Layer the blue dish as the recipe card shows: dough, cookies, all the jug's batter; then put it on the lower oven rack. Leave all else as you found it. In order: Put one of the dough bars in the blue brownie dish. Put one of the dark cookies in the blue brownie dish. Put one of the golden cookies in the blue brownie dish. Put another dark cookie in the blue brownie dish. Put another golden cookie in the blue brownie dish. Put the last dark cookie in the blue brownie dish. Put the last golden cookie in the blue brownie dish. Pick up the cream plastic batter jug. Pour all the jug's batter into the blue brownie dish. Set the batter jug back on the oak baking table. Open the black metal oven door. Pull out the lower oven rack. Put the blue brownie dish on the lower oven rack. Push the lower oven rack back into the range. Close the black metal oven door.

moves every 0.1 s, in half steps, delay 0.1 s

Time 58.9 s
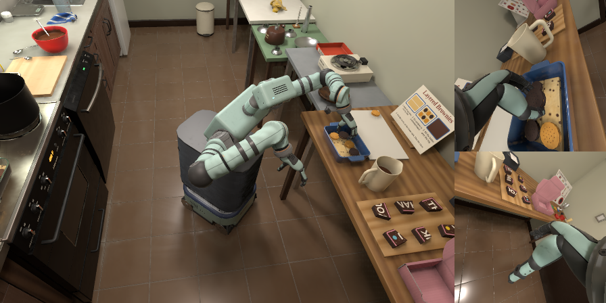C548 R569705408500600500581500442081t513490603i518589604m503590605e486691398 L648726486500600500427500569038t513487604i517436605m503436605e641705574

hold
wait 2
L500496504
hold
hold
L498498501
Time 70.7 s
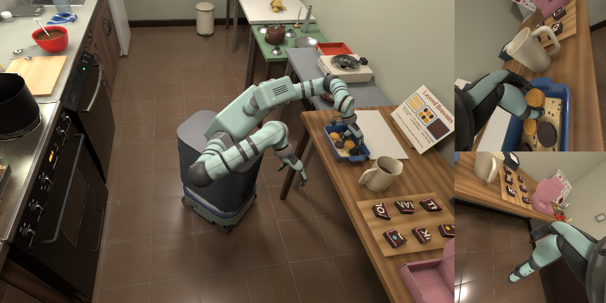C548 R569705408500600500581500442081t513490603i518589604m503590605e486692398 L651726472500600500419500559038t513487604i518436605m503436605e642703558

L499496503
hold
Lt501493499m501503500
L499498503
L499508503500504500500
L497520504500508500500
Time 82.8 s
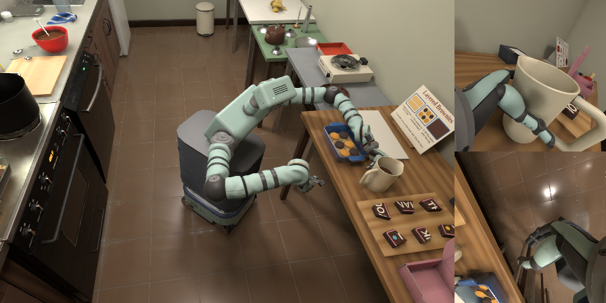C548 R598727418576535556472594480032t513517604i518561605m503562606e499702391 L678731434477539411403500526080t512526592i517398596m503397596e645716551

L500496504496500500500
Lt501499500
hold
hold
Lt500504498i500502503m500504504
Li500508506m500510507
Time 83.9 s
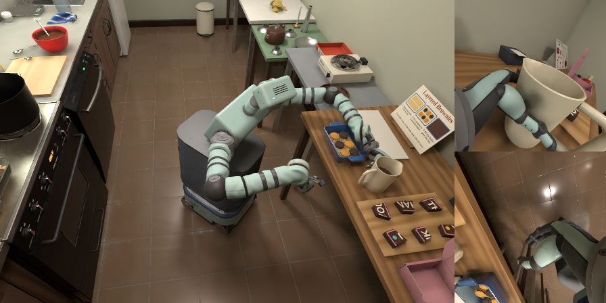C548 R598727418575535556472594480032t513517604i518561605m503562606e499702391 L678731435477537410403501526080t513531590i518406602m504414605e645717552

Lt500496503i500508503m500502500
Lt500486509i500518505m500505500
Lt501475513i500525505m500510500
Lt501472512i499524504m500512500
Lt501476508i499524502m500516499
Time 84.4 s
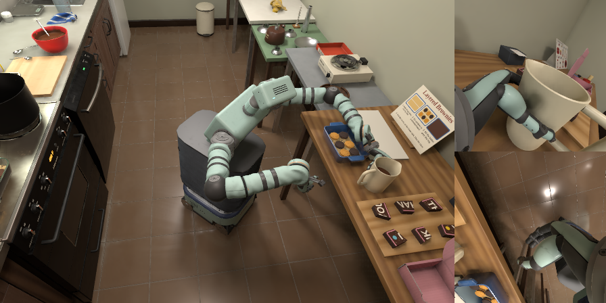C548 R598727418576535556472594480032t513517604i518561605m503562606e499702391 L678731435476537410403501526080t513521598i518416606m504420605e645717552

Lt501470507i499527500
Lt500470508i499525500
Lt499471507
hold
hold
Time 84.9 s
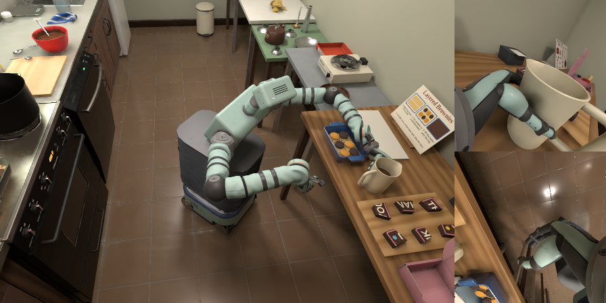C548 R598727418576535556472594480032t513517604i518561605m503562606e499702391 L678731434476537410403501526080t514519600i517417606m503419605e645717552

Lt498475505i500526500m500518498
hold
Lt498477505i500527501
hold
Lt497478505i500528501
hold
Lt497479505m501519499
L496492500t497480505
L496486500
L496478502
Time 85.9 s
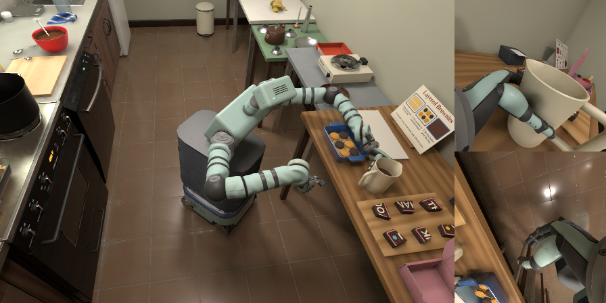C548 R598728418575535556472594480032t513517604i518561605m503562606e499702391 L678730434476537410403501526080t512519600i518416605m504418606e645716552

L497462504
L497446504498500501500e493466490
L495430503t502481505m500521499
L493418504t506462505i499530497m500522497
L496426505
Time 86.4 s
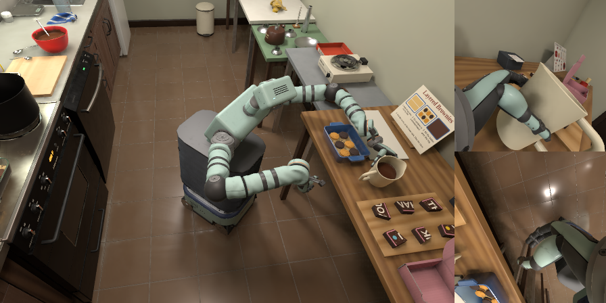C548 R598727418576535556472594480032t513517604i518561605m503562606e499702391 L678718434476536410403501526080t507518600i518419606m504419606e643707551

L497446504
L497466504
hold
hold
hold
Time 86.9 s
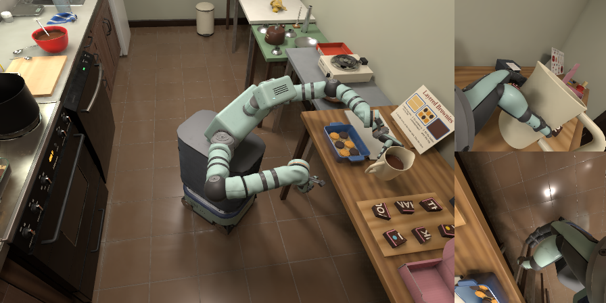C548 R598728418575535556472594480032t513517604i518561605m503562606e499702391 L678708434476537410403501526080t509515601i517417605m503416606e642704550

hold
hold
hold
hold
L495494503
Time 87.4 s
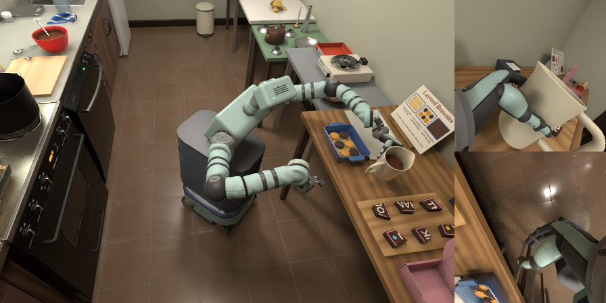C548 R598728418575535556472594480032t513517604i518561605m503562606e499702391 L678708434476536410403501526080t509515601i517417605m503416606e642704550

L495500503
L493508499
L494522492
L493536488
L493544486
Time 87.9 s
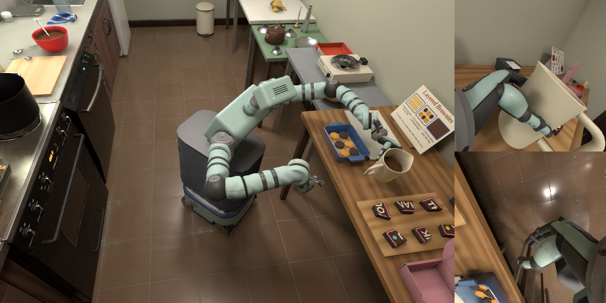C548 R598728418576535556472594480032t513517604i518561605m503562606e499702391 L677713433476537410403501526080t509515601i517417605m503416606e643707549

L493548486e505526479
L494544492e505526484
L496534502e504522491
L502520512
L501510520
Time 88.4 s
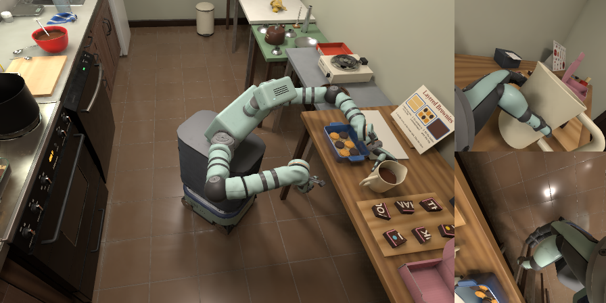C548 R598727418576534556472594480032t513517604i518561605m503562606e499702391 L677726430476537410403501526080t509515601i517417605m503416606e644713548

L503506523
L506506524
L508506523
L505506522t500465503
L502506517
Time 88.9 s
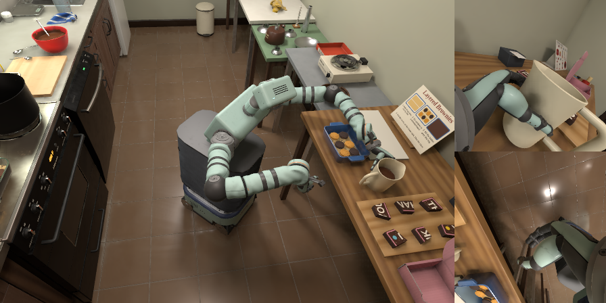C548 R598728418576535556472594480032t513517604i518561605m503562606e499702391 L680729436476536410403501526080t512515601i517416605m503417606e645714553

L501506511
L499504507t499483504i500517501m500512499
Lt499500500i499500500m499500500
Lt500501499i500499500m500499500
Lt500501499i500499500m500499500
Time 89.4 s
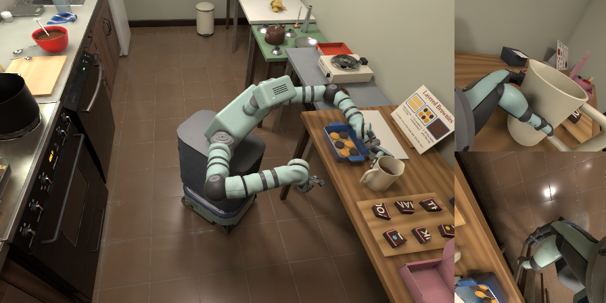C548 R598728418575535556472594480032t513517604i518561605m503562606e499702391 L680730438476536410403501526080t511516601i517414604m503415605e645715554

Lt501501499i500499500m500498500
L496496500t501502499i500498500m500498500
Lt503506497i500489496m500489496
Lt506510493i501485492m500485493
Lt501512491i500484490m500482489
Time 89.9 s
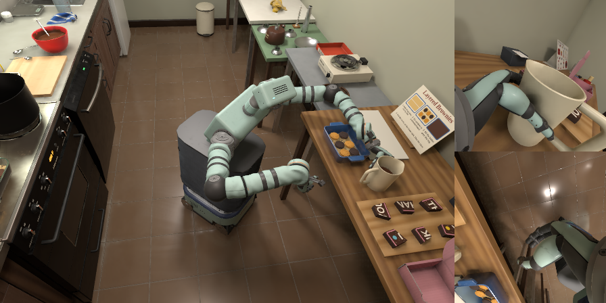C548 R598728418576535556472594480032t513517604i518561605m503562606e499702391 L680730438476536410403501526080t513522598i517406602m503408604e645715554

Lt500508492i500489492
Lt501503497i500494495
Lt502499501
Lt498498501
Lt496498501
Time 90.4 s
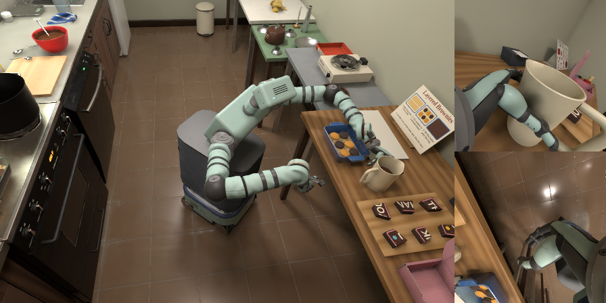C548 R598728418576535556472594480032t513517604i518561605m503562606e499702391 L680730437476536410403501526080t516530591i518393592m503393594e645715554

Lt497499500
hold
hold
L496496502498502501500
L494496501496502502500
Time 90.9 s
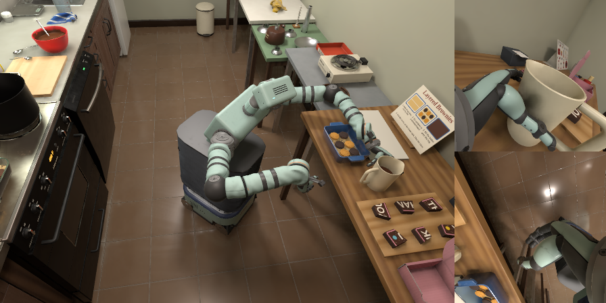C548 R598728418576535556472594480032t513517604i518561605m503562606e499702391 L680730437476536410403500526080t512528592i518393592m503393594e645715554

L491496500494502501500
L488496499492502502500
L488496499492502502500
L489496497492502502500
L491496496
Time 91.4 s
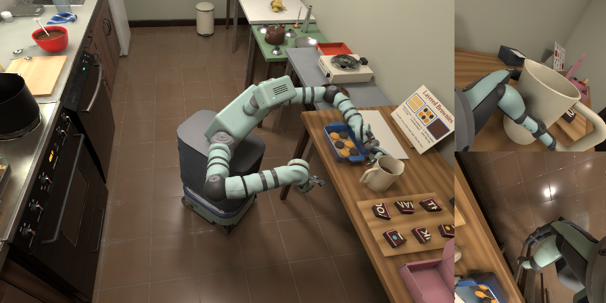C548 R598728418576535556472594480032t513517604i518561605m503562606e499702391 L678730437474530408404500528080t512528592i518393592m503393594e646719554

L494498497
L495496496
L496496497
hold
Lt500498502i500504503m500503502
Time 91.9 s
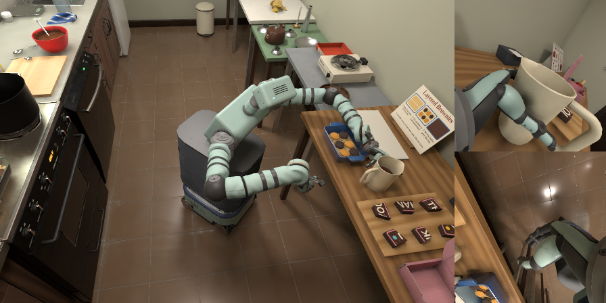C548 R598728418576535556472594480032t513517604i518561605m503562606e499702391 L678729435473529408404500528080t512528592i518393592m503393594e646719553

Lt500492506i500509507m500508506
Lt500488508i500513509m500512509
Li500514509m500512508
Li500506503m500513506
Lt501503498i500499498m500513503
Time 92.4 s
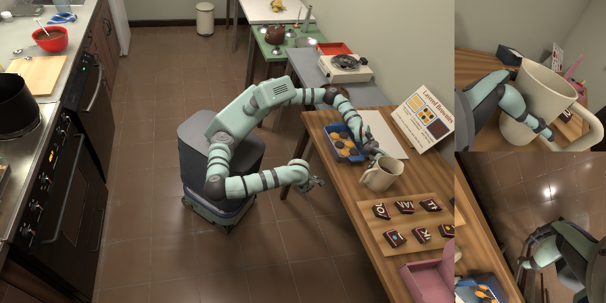C548 R598727418575535556472594480032t513517604i518561605m503562606e499702391 L678729435473529408404500528080t512519599i518403601m503405603e646719554

Lt501509494m500512502
Lt500501499i500506502m501500500
Lt500485506i500520508m500503501
Lt501469510i499529509m500507501
Lt501475508i499523505m500509501
